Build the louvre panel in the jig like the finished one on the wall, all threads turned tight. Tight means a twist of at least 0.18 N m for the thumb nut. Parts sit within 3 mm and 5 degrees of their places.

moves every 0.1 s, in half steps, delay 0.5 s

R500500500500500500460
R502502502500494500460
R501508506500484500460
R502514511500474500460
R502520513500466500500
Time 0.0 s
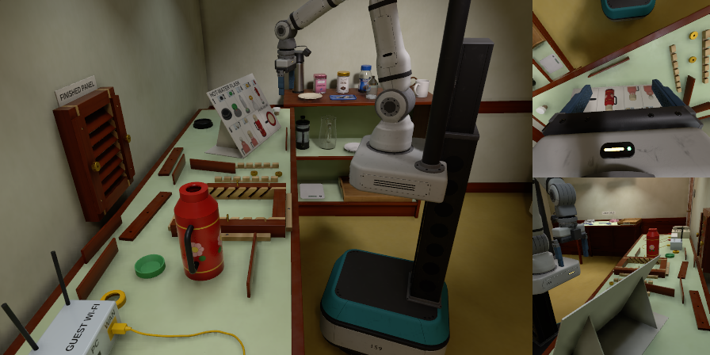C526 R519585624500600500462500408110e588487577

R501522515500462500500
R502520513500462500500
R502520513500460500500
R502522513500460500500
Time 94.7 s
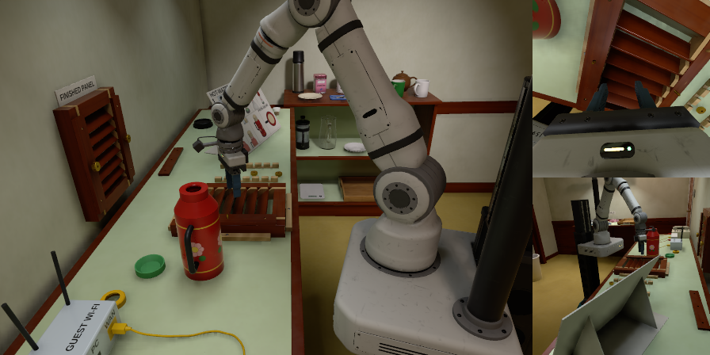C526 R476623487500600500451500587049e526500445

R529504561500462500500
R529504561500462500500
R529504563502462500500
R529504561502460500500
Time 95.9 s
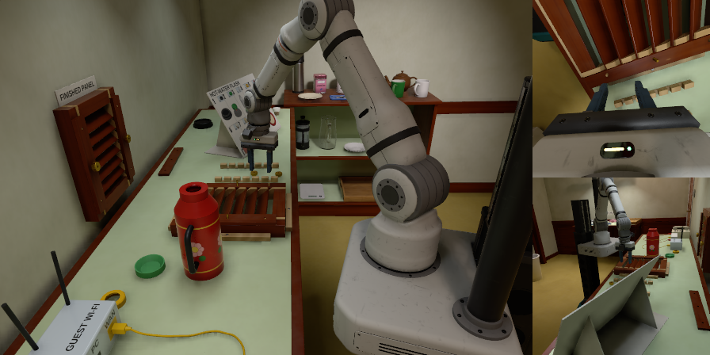C526 R494626527500600500402500519049e533509466

R529508561500462500500
R527512558502462500500
R525516552502464500500
R517520536500472500500
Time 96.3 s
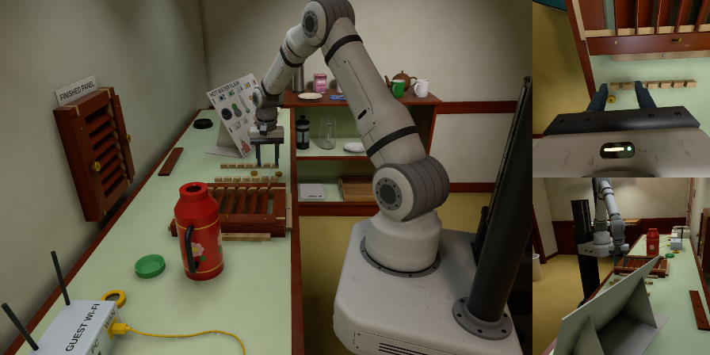C526 R500626539500600500400500494049e535514474

R509520518500482500500
R503514507500490500500
hold
hold
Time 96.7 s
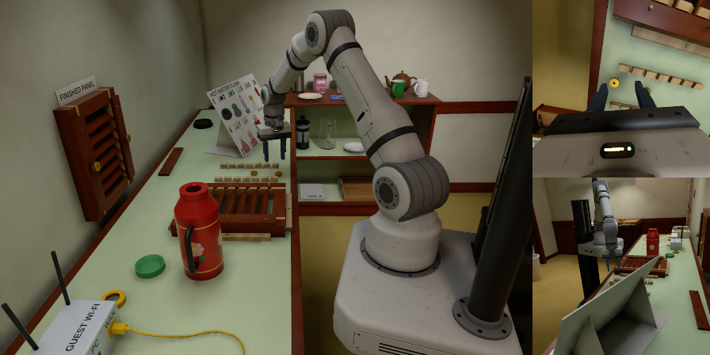C526 R506629553500600500407500463049e537521481

hold
hold
hold
hold
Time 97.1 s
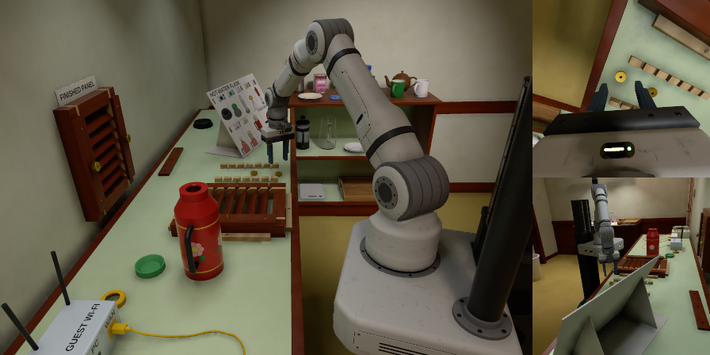C526 R507632555500600500411499455049e537523484

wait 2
R500520498502500498489
R502540498
R502550498500500500500
R502548498
R500542498
R500532500
R500518500
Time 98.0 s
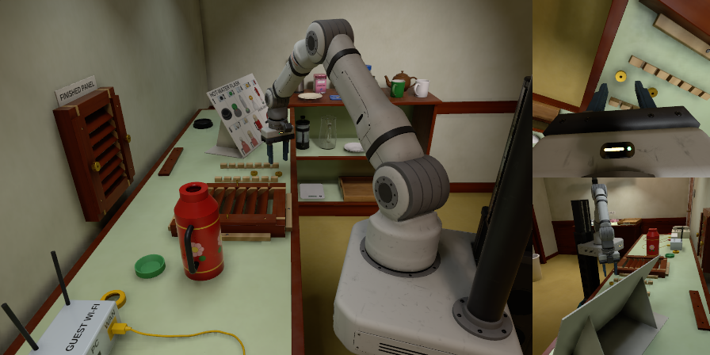C526 R507634555500600501411501455046e537525485

hold
hold
R500498500500500500462
hold
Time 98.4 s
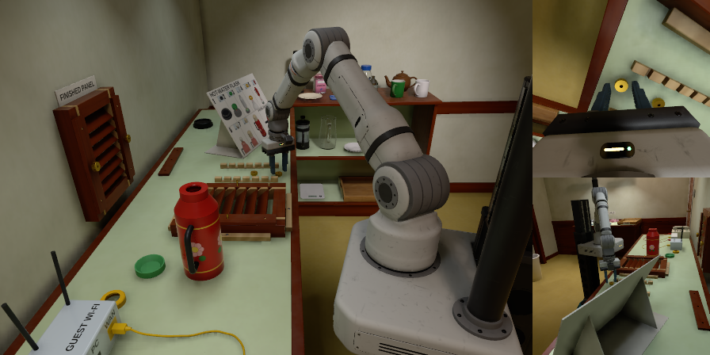C526 R508645555500600500411500455038e536529488

hold
hold
hold
hold
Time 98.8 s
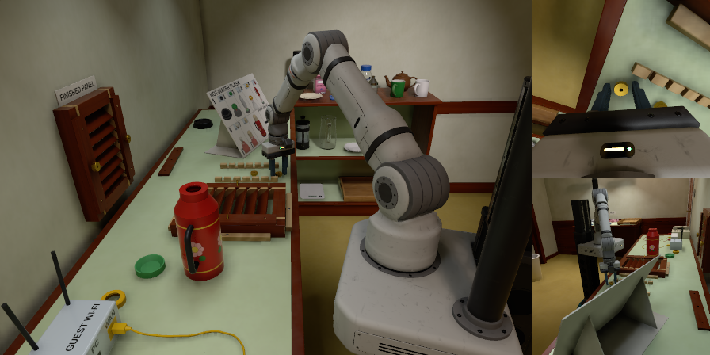C526 R508646555500600500411500455035e536530488

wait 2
R500472500
R500444500500496500500
R497432493500482500500
R493438484500470500500
R485450471500464500500
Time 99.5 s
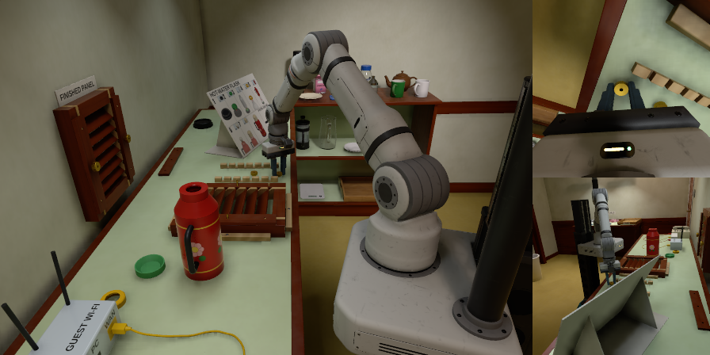C526 R508646555500600500411500455025e536530488

R480464455500462500500
R478480445500462500500
R477490442500462500500
R475492442500462500500
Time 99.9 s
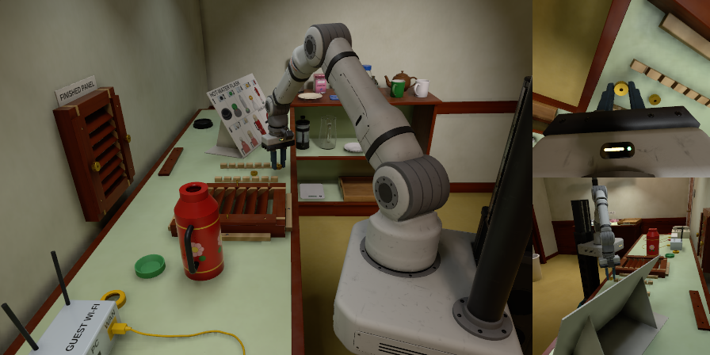C526 R507635554500600501415500448025e537523483

R475494442500462500500
R475494440498462500500
R475494440498462500500
R475494440500462500500
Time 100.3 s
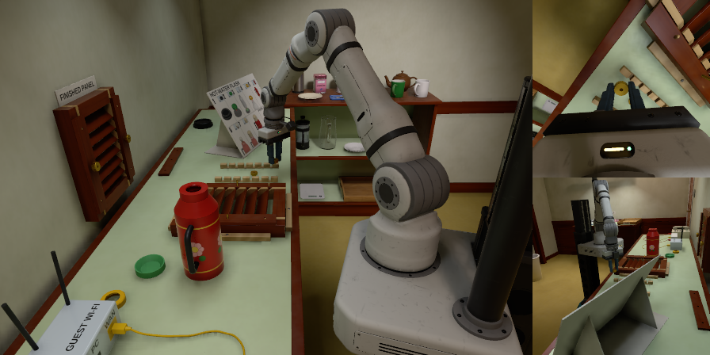C526 R502628543500600501435501424025e536515475

R475494442500462500500
R475494442500462500500
R475494440500462500500
R475494440500462500500
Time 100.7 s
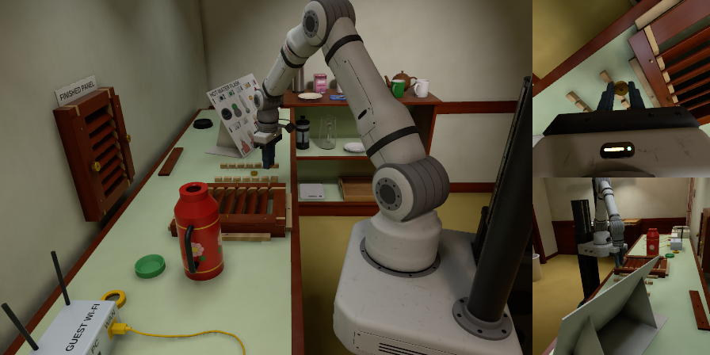C526 R497627530500600500460500408025e534510468

R475494442498462500500
R475494442498462500500
R475494440500462500500
R475494440500462500500
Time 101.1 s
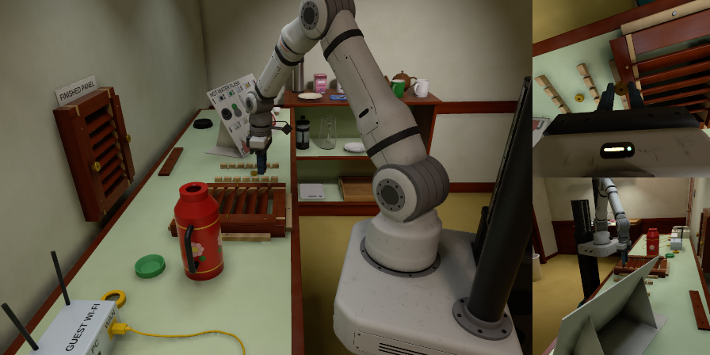C526 R491626517500600501487501401025e532506461

R475494442500462500500
R475496442500462500500
R475494440500462500500
R475494440498462500500
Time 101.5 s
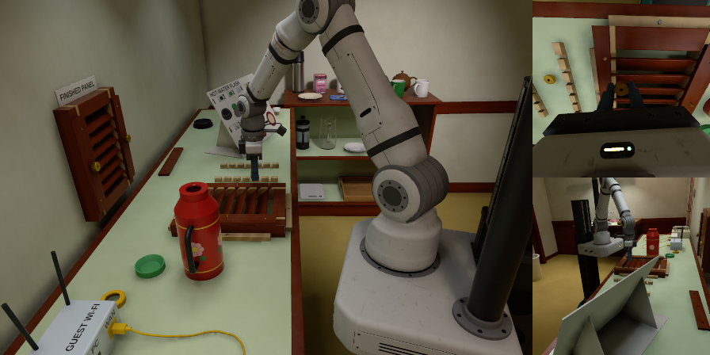C526 R486625506500600500512500401025e530503454

R475494442498462500500
R475494442500462502500
R475494440500462502500
R475494440500462500500
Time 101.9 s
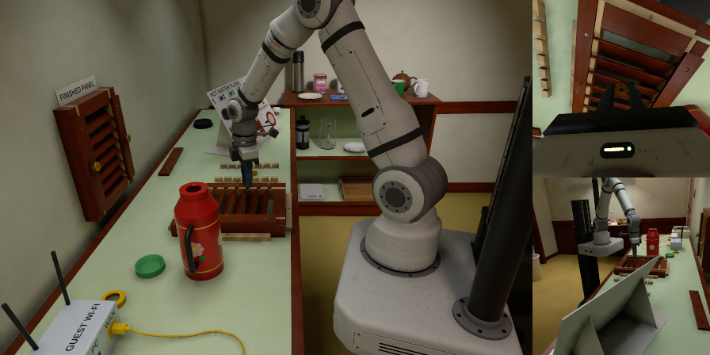C526 R480624492500600501543501410025e528500447

R475496442500464500500
R475498442498464500500
R478502447498466500500
R483512460500476500500
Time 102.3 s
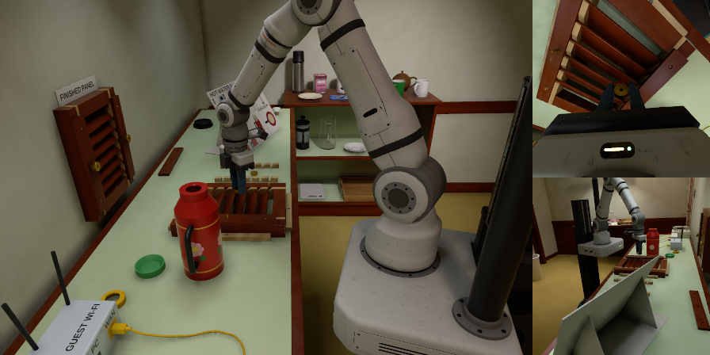C526 R475623481499600501564501423025e527498441

R489518473500488500500
R494514487
hold
hold
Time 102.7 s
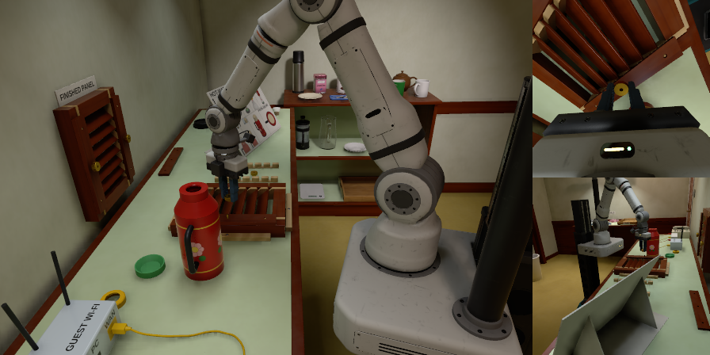C526 R470622469500600500583500444025e525497435

hold
hold
hold
hold
